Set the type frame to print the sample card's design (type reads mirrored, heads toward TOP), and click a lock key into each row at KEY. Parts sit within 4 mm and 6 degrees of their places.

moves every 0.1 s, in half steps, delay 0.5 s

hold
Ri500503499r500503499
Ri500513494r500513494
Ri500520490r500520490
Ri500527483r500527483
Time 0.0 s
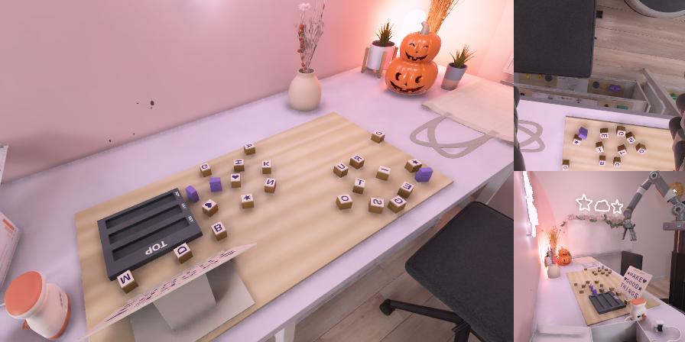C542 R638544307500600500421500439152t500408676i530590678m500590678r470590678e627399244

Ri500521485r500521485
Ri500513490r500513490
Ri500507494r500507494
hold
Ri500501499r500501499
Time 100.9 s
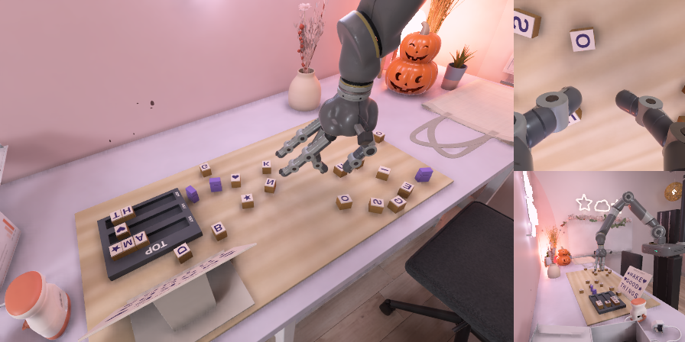C542 R542600368496600501400496504033t500470675i530621660m500527679r470625656e565453309

R540530511500512500500
R514520505500506500500i500503497
R504506501i500503497
Ri500503497
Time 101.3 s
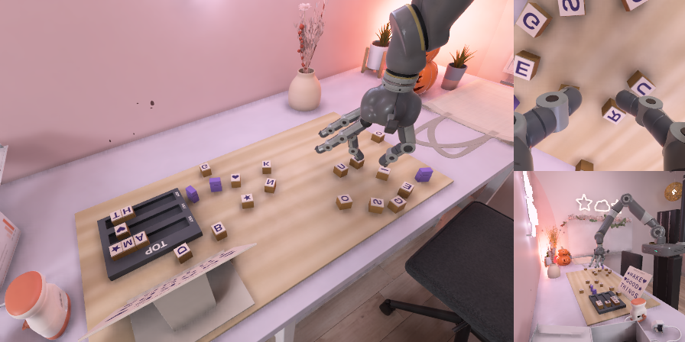C542 R565600376496600502409496541033t500470675i530620661m500527679r470625656e573455311

hold
R500502500i500505496
R498516499500498500500
R500530497
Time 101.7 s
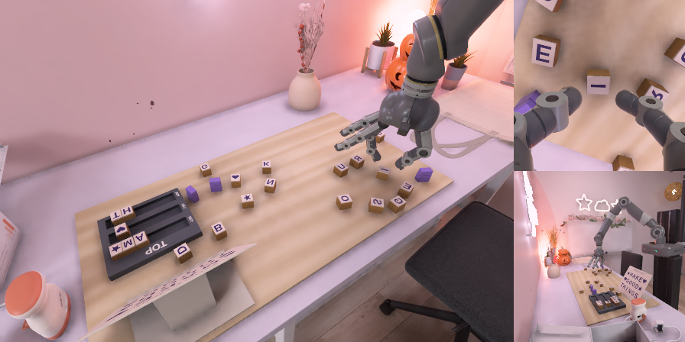C542 R576606379497600502415496553033t500470675i530618663m500527679r470625656e577460316

R501534498500498500500i500505496
R502530501i500504496
R500520500
R500512500i500504496
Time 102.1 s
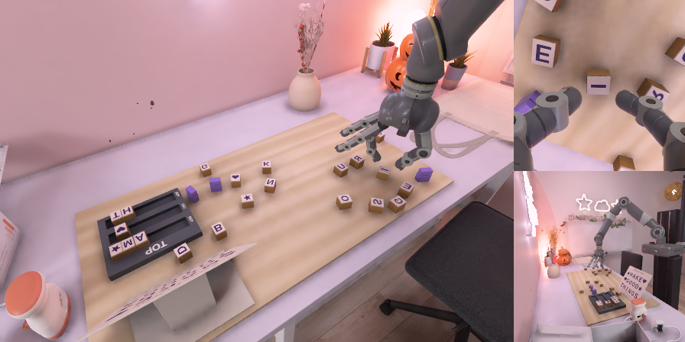C542 R576606379497600503415496553033t500470675i530616665m500527679r470625656e577460316

Ri500503497
hold
Rt500503500i500504496m500495499
Rt500509500m500494499
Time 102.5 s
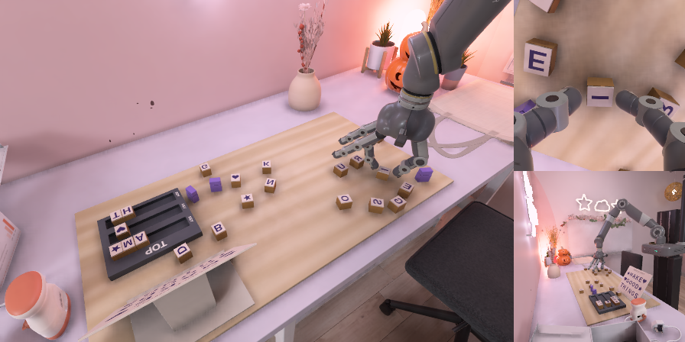C542 R576613379497600502414496551033t500470675i530622660m500527679r470625656e577464319

Rt500504501m500494500
Rt500504500m500495500
Rt500501499i500504497m500496498r500498502
Rt500502499i500500499m500495498r500493506
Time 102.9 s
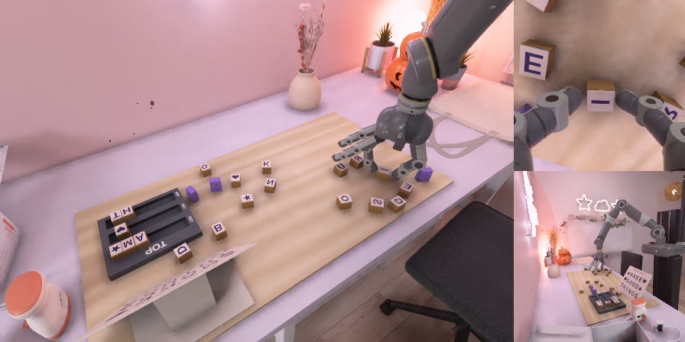C542 R576614379497600502414496551033t500470675i530620661m500527679r470625656e578465320

Rt500504499i500498502m500493498r500493506
Ri500494505r500492506
Ri500492506r500492506
Ri500495504r500492506
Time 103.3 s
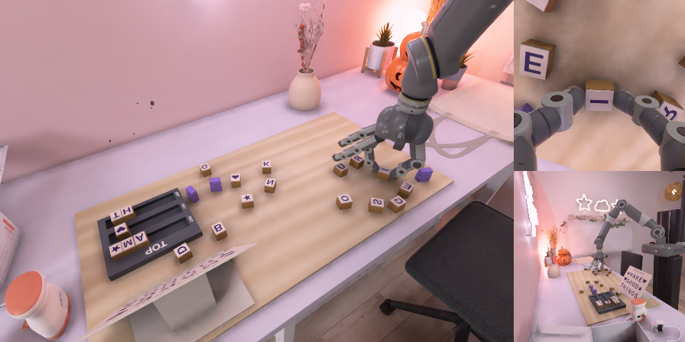C542 R576614379497600502414496551025t500474676i530620661m500523679r470625656e578465320

Ri500497502r500493505
R500494500i500497502
R498468499
R491440498i500497502r500498501
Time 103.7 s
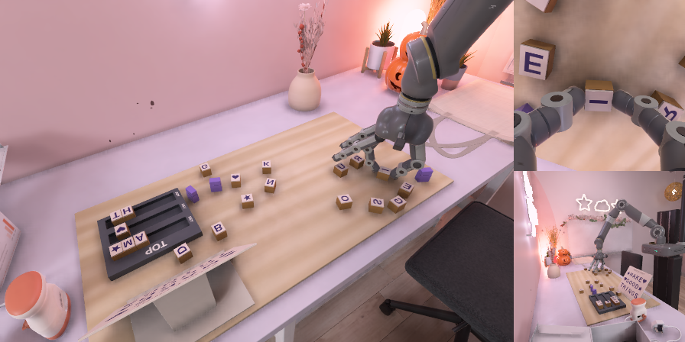C542 R576614379497600502414496551024t500474676i530620661m500522678r470619662e578465320

R458434493500502500500
R421444487500506500500
R397466484500508500500
R388484482499508502500
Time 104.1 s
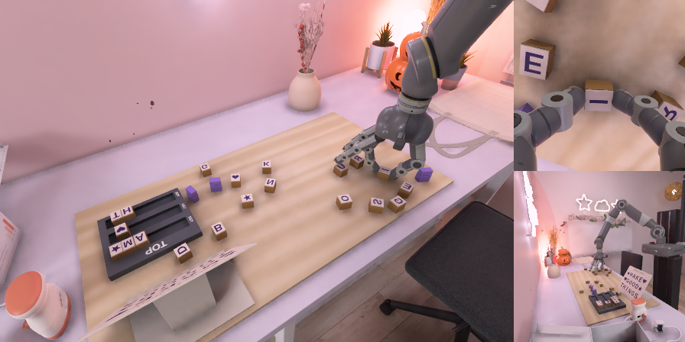C542 R576614379497600502414496551024t500474676i530613666m500522678r470610668e577464320

R385496482500508503500
R385500482502510501500
R384502481502510501500
R384502481500510503500
